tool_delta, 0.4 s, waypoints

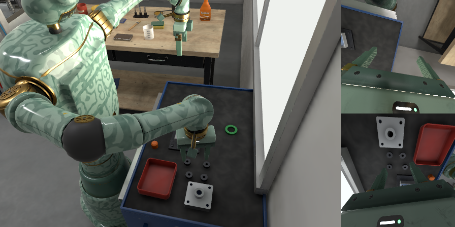R 45 674 471, 0 100 0, -100 0 -5, 62. L 21 573 989, 0 100 0, 22 0 98, 110. Base. Camera 795, -4 71 70, 100 5 0

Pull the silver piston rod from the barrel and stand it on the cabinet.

R358508406500501455470 L500500500 B500500500
